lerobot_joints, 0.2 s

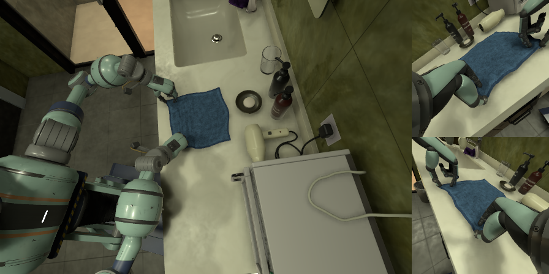R joints 91 -15 -93 82 -107 51 -128, 382 325 14, -20 14 -97, 56 83 1, 5, tips 16 33 123, 16 61 124, 6 44 69, -10 41 61. L joints -45 49 69 131 75 -81 13, 301 508 16, 2 -10 -100, -99 -17 0, 14, tips 15 -26 124, 15 -66 125, 6 -44 74, -10 -40 66. Torso joints 244. Camera 626 138 774, -17 29 -94, 97 21 -11
{"right_j1.pos": 91.2, "right_j2.pos": -14.6, "right_j3.pos": -93.1, "right_j4.pos": 81.7, "right_j5.pos": -107.3, "right_j6.pos": 51.0, "right_j7.pos": -127.8, "right_grip.pos": 5, "right_thumb_x.pos": 16.3, "right_thumb_y.pos": 32.8, "right_thumb_z.pos": 123.3, "right_index_x.pos": 16.1, "right_index_y.pos": 61.4, "right_index_z.pos": 124.0, "right_middle_x.pos": 6.3, "right_middle_y.pos": 43.6, "right_middle_z.pos": 68.5, "right_ring_x.pos": -9.9, "right_ring_y.pos": 41.3, "right_ring_z.pos": 61.1, "left_j1.pos": -45.4, "left_j2.pos": 48.6, "left_j3.pos": 69.3, "left_j4.pos": 131.5, "left_j5.pos": 75.0, "left_j6.pos": -81.2, "left_j7.pos": 13.2, "left_grip.pos": 14, "left_thumb_x.pos": 15.2, "left_thumb_y.pos": -26.4, "left_thumb_z.pos": 123.8, "left_index_x.pos": 15.1, "left_index_y.pos": -66.5, "left_index_z.pos": 125.3, "left_middle_x.pos": 6.3, "left_middle_y.pos": -43.9, "left_middle_z.pos": 73.8, "left_ring_x.pos": -9.7, "left_ring_y.pos": -40.1, "left_ring_z.pos": 66.0, "t1.pos": 244.1}

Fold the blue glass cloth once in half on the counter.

{"right_j1.pos": 90.8, "right_j2.pos": -15.2, "right_j3.pos": -93.4, "right_j4.pos": 80.6, "right_j5.pos": -107.1, "right_j6.pos": 50.8, "right_j7.pos": -128.5, "right_grip.pos": 0, "right_thumb_x.pos": 16.3, "right_thumb_y.pos": 40.8, "right_thumb_z.pos": 121.3, "right_index_x.pos": 17.1, "right_index_y.pos": 54.4, "right_index_z.pos": 122.0, "right_middle_x.pos": 6.3, "right_middle_y.pos": 43.6, "right_middle_z.pos": 65.5, "right_ring_x.pos": -9.9, "right_ring_y.pos": 42.1, "right_ring_z.pos": 58.5, "left_j1.pos": -45.3, "left_j2.pos": 49.0, "left_j3.pos": 68.4, "left_j4.pos": 131.0, "left_j5.pos": 74.6, "left_j6.pos": -80.9, "left_j7.pos": 13.3, "left_grip.pos": 9, "left_thumb_x.pos": 15.2, "left_thumb_y.pos": -28.8, "left_thumb_z.pos": 124.7, "left_index_x.pos": 15.1, "left_index_y.pos": -61.5, "left_index_z.pos": 125.3, "left_middle_x.pos": 6.2, "left_middle_y.pos": -43.9, "left_middle_z.pos": 73.7, "left_ring_x.pos": -9.5, "left_ring_y.pos": -40.0, "left_ring_z.pos": 65.9, "t1.pos": 243.8}
